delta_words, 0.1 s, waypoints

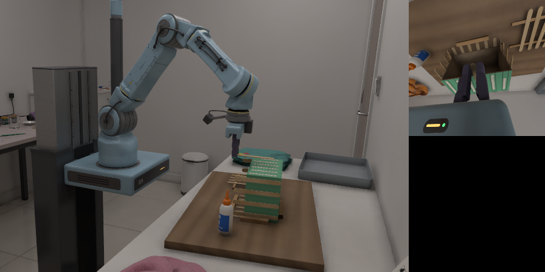R 101 272 1043, -1 100 0, 23 0 97, 10. Base. Camera 451, 1 22 98, 100 -4 0

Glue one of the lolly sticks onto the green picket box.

R right 3 down 7 near 82 tipright 1 close 10 B500500500
